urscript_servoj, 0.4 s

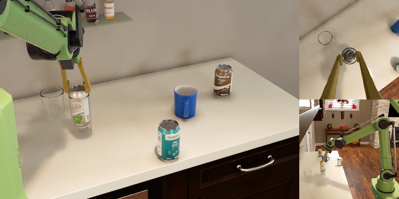R joints 25 10 118 0 64 -1, 685 -299 178, 38 -18 -91, -41 -91 1, 44. Torso joints 238. Camera -424 -46 747, 80 -36 -48, -41 -91 -1
servoj([0.4406, 0.1757, 2.0656, 0.0047, 1.1217, -0.0157])
rq_move(137)
set_torso([0.238])

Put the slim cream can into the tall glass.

servoj([0.4396, 0.1863, 2.0832, 0.0042, 1.1269, -0.0145])
rq_move(168)
